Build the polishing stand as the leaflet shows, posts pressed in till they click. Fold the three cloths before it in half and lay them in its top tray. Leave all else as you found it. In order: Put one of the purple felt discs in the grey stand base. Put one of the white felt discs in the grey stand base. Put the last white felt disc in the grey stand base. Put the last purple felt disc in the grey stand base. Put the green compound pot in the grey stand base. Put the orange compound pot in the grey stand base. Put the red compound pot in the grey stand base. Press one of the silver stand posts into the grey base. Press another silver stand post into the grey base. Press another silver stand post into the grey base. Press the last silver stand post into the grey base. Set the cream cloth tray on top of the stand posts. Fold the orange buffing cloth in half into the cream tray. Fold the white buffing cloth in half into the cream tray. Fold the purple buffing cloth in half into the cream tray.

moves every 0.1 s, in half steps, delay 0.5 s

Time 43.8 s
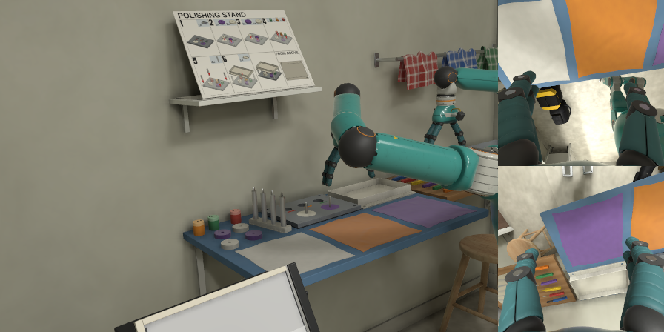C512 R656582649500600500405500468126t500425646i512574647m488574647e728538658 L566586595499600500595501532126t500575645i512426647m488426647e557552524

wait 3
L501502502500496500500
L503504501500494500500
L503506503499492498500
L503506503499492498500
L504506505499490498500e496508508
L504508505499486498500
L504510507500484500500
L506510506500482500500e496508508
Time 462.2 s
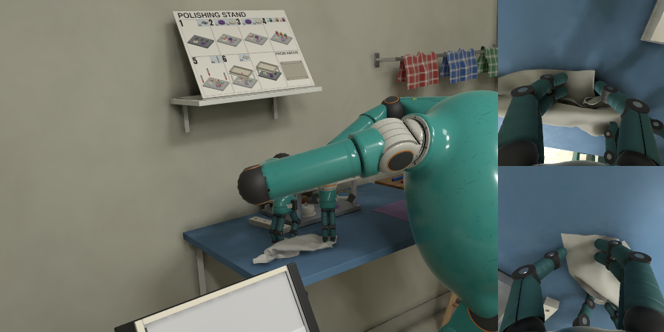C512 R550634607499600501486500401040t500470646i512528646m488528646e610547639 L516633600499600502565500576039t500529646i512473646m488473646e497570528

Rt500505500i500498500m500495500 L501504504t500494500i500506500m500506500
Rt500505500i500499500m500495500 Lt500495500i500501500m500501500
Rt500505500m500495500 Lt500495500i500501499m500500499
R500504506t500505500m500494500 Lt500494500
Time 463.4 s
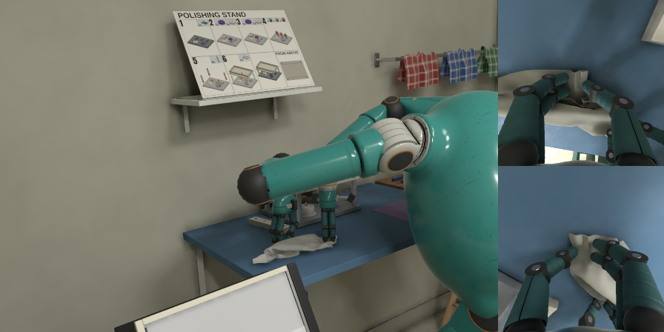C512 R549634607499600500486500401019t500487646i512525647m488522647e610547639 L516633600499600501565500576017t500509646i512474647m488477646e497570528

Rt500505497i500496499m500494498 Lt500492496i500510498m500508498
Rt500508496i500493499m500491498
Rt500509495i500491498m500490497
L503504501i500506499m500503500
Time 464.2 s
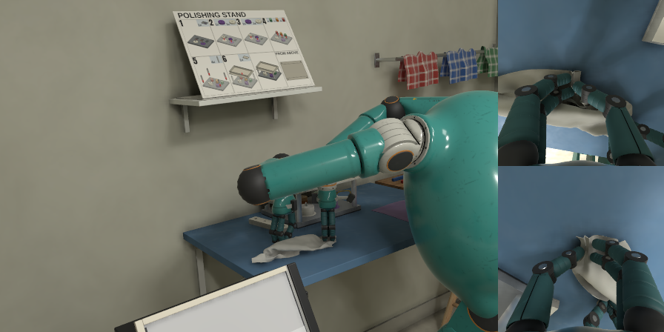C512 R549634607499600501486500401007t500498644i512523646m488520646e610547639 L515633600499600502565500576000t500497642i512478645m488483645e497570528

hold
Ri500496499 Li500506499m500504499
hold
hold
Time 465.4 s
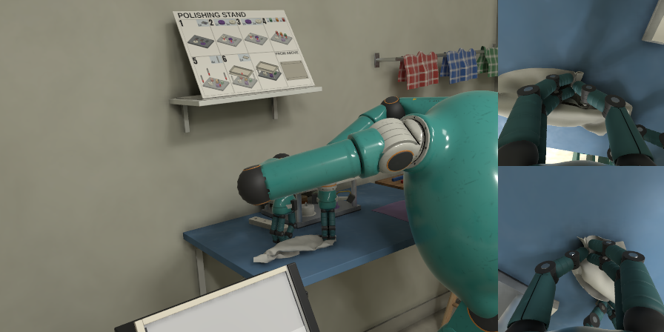C512 R549634607499600501486501401000t500502642i512518645m488516645e610547639 L516633600499600502565500576000t500497643i512481645m488483645e497570528

R508484504500490500500t500504498 L502484499500482500500
R508484504500490500500 L502486499498480501500
R508484506500490500500 L504484499498480501500
R511484507500490500500 L504484501500480500500
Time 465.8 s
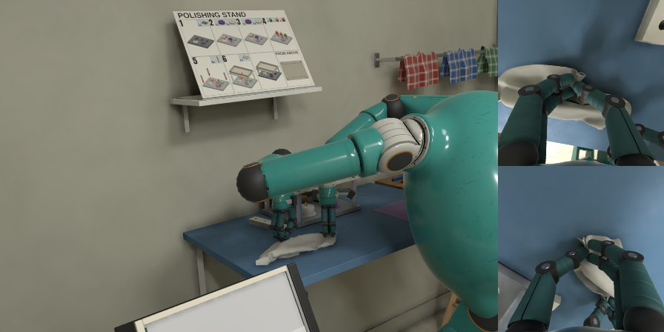C512 R550630607499600501486501401000t500502643i512517645m488515646e611544640 L516629600500600501564500577000t500496642i512482645m488484645e496569528

R511484507500490500500 L503484501500480500500
R510484505500490500500 L504484499499480498500
R508484506499490498500 L504484499499480498500
R509486508499490498500 L504484499500482500500
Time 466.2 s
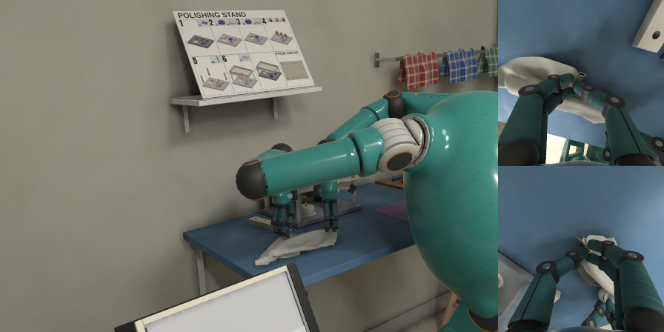C512 R551627608500600501493501400000t500502643i512517645m488515646e612542641 L516625600500600500554500584000t500497642i512482645m488484645e496567528

R508488506500490500500 L503488501500484500500
R508490504 L503490501500486500500
R503492503500496500500 L502494499500492500500
R503496501 L500496500498496501500
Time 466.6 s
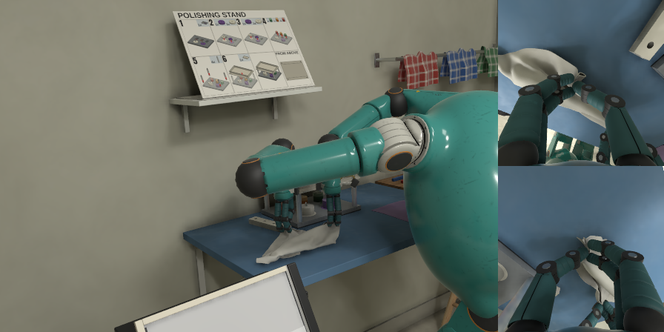C512 R553623610500600501500501400000t500502643i512517645m488515646e614540644 L517622600500600500541500591000t500497642i512482645m488484645e496566529

hold
L500500500500498500500
hold
hold
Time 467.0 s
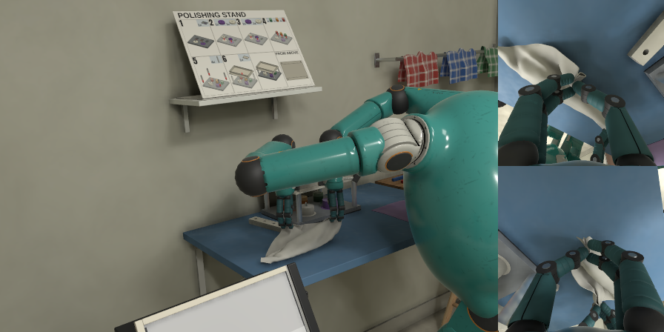C512 R555620611500600501507501400000t500502643i512517645m488515646e616538646 L518619600500600501529499596000t500497642i512482645m488484645e496565529

hold
R501498502500498500500 L503498501500498500500
R503494503500496500500 L504494501500496500500
R506488504500494500500e505482502 L504488501500492500500
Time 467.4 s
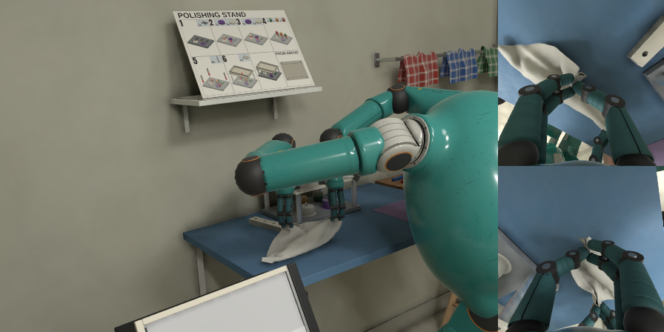C512 R555620611500600501508501400000t500502643i512517645m488515646e616538646 L518618600500600500527500596000t500497642i512482645m488484645e496565529

R508484506501492502500e508482506 L506484500503486501500
R511482509503490501500 L508482499503482501500
R514480510503488501500 L509480501503482501500
R512478511502486499500 L509478501502480499500
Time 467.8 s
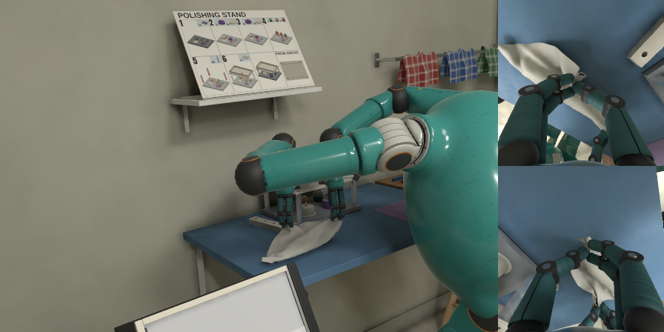C512 R556619611500600501509501400000t500502643i512517645m488515646e617537646 L518618600500600500525500597000t500497642i512482645m488484645e496565529

R512476511500486500500 L509476501500480500500
R514476510501488502500 L511478501500480500500
R514478510503488501500 L511478501503480501500
R512478511502488499500 L511476501503480501500
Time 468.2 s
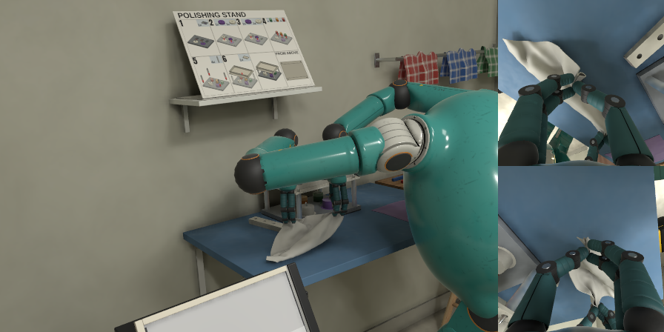C512 R558616613499600502515502401000t500502643i512517645m488515646e618534647 L520615600499600502515498599000t500497642i512482645m488484645e496564529

R512478511502488499500 L511476501503480501500
R515474512504488501500 L511476502503482501500
R517472511505488502500 L513474502504484501500
R517470513508490504500e522470507 L518470502507484502500
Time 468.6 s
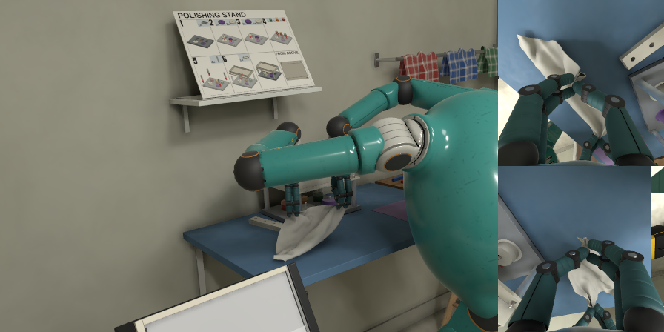C512 R561611615498600503525503403000t500502643i512517645m488515646e622531650 L522610600499600503501497600000t500497642i512482645m488484645e495563530

R518470515508492504500e520466504 L518468502508482504500
R517468513508492504500 L518466502510484503500
R517468513508490504500 L518468504509484501500
R518470515510490503500 L518470504509484501500
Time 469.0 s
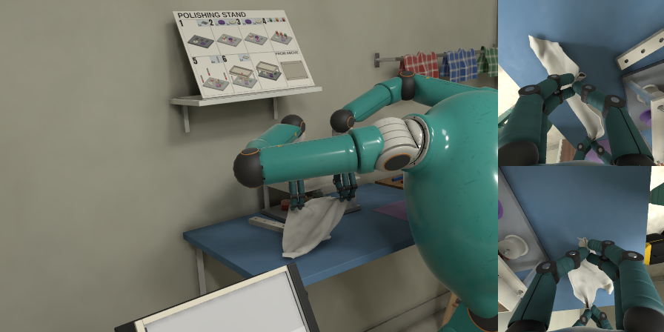C512 R563605617497600505533506406000t500502643i512517645m488515646e625528652 L524604601497600505487494599000t500497642i512482645m488484645e495561531

R518470515510492503500 L518468504507484502500
R518468515510492503500 L518468504508484504500
R520468514509490501500 L520468504510484503500e500474513
R517468513507490502500 L518468504510486503500e501464510
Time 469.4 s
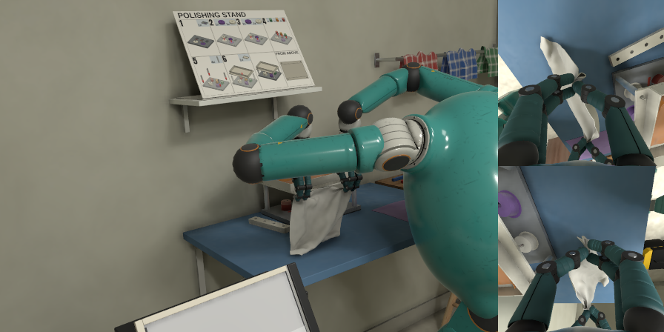C512 R567599620493599510539512409000t500502643i512517645m488515646e630522653 L528597601494599512475487596000t500497643i512482645m488484645e495559532

R517466513508492504500 L516468505509486501500e503472514
R517468513510494505500 L517470507509488501500e501484516
R516470516510496505500 L518468509510492503500e500486519
R515468514510498505500 L518466509510496505500e504470518
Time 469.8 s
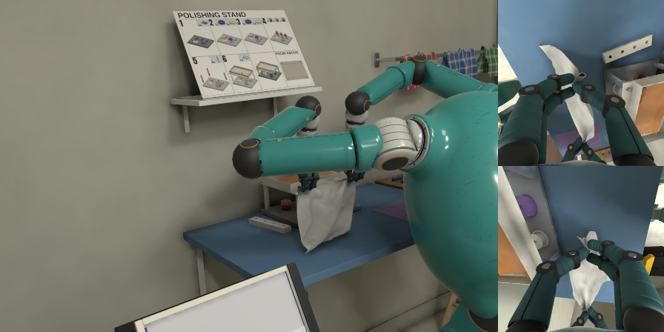C512 R571592624490598517545519413000t500502643i512517645m488515646e635517655 L532591602490598517463481591000t500497643i512482645m488484645e495556535

R515468514510500505500 L516468509511498507500e505464515
R515466514511500507500 L514466510511496507500e503470516
R515468514510500505500 L516468509510496505500e505478521
R516466516510500505500 L517466511510498505500e504474518
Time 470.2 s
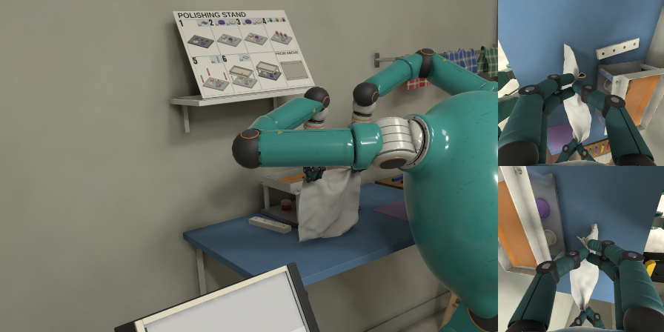C512 R575585626486596522549526417000t500502643i512517645m488515646e641511655 L536584604487596523455473585000t500497643i512482645m488484645e495551538

R515468514510498505500 L515466512510498505500e504468511
R515468512511498507500 L514470510510496505500e507470515
R513470513511500507500 L516470509510496505500
R513476513508500504500 L513476508508498504500
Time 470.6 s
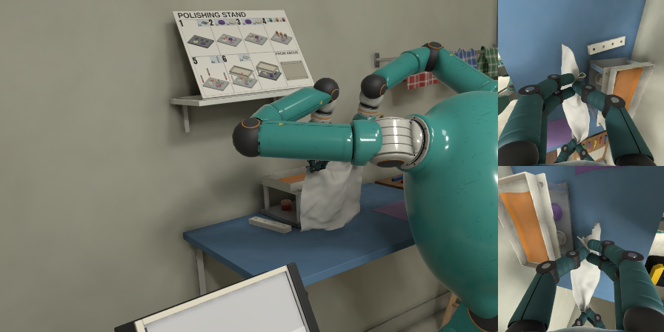C512 R578578630482594530548535420000t500502643i512517645m488515646e646507655 L539577606482594530454465582000t500497643i512482645m488484645e496544542

R510480509505500502500 L509480508507498502500e505482509
R506486506505500502500 L506486504505500502500e503476497
R503492503 L503492501503500501500e502482495
hold
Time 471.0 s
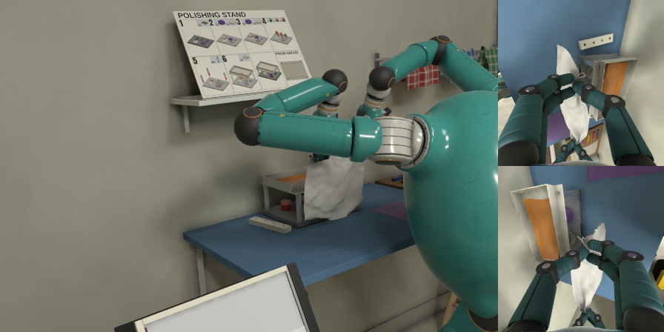C512 R581570633477590537547543423000t500502643i512517645m488515645e652502654 L542569608477590537454457577000t500497643i512482645m488484645e497538545

L501500502
hold
hold
hold
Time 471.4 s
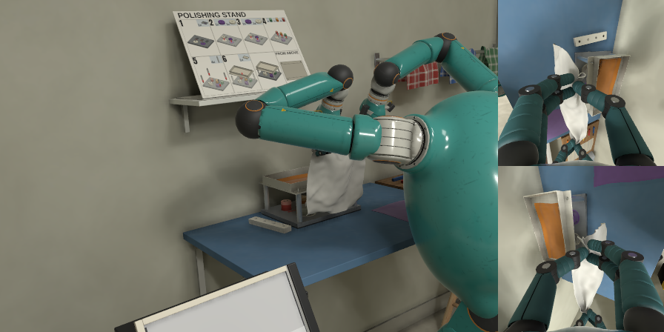C512 R583567635475588540546547425000t500502643i512517645m488515645e655500654 L544566610475588541454452575000t500497643i512482645m488484645e498534548

hold
hold
hold
hold
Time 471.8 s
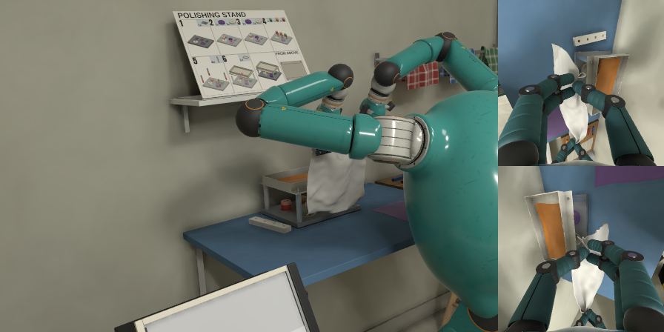C512 R583567635475588541546547425000t500502643i512517645m488515645e656500654 L544565610475588541454452575000t500497643i512482645m488484645e498533547

hold
hold
hold
R501496504503500501500 L501496502503500501500
R502492506503500503500 L501492504505500502500
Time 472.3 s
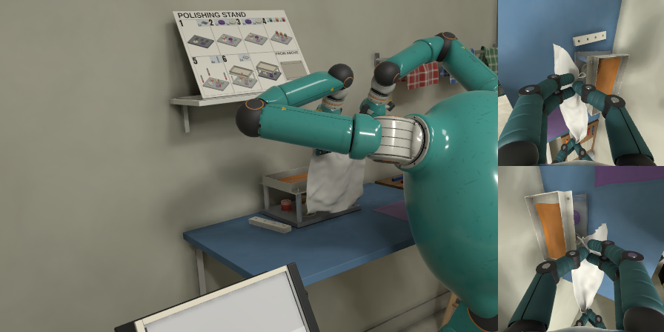C512 R583567635475588541546547425000t500502643i512517645m488515645e656500654 L544565610475588541454452575000t500497643i512482645m488484645e498533547

R503486509506500504500 L501488510506500504500
R503482514508500506500 L503484514508500506500
R504480518511500507500 L504480518511500507500
R505478520513500508500 L505476520513500508500
R505474520513500508500 L505474520513500508500e508480512
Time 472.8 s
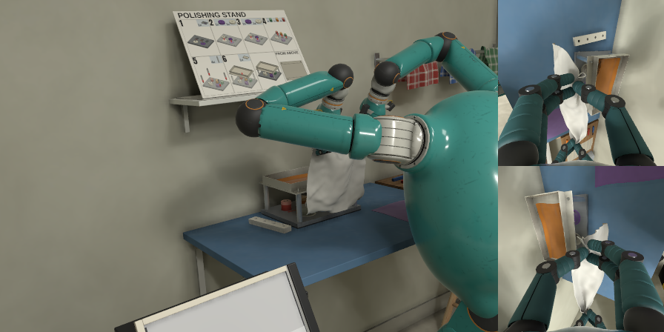C512 R583566635475588541546548426000t500502643i512517645m488515645e656499654 L544565610475588541454452575000t500497643i512482645m488484645e498533548

R503472520513500508500e520488495 L505474520513500508500e510468503
R505474520513500508500e519486494 L503474520514500510500e508474506
R505474521513500508500 L503474520514500510500
R501476523513500508500 L503478522513500508500
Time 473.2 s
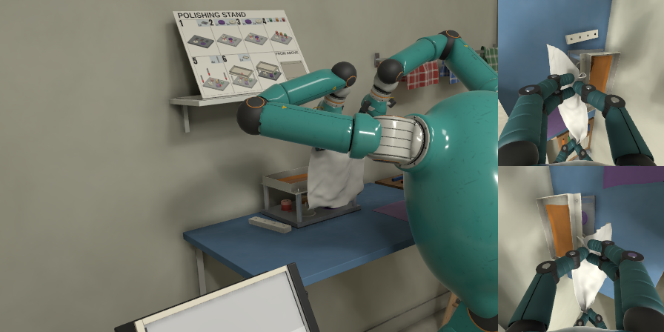C512 R584563638471584546544554429000t500502643i512517645m488515645e659498654 L545561613472584547456445572000t500497643i512482645m488484645e499532550

R501476523514500510500 L501476523513500508500
R501476523516500509500 L500476523515500507500
R500478523515500507500 L500478523515500507500
R498478524513500508500i500497500 L500478523514500510500
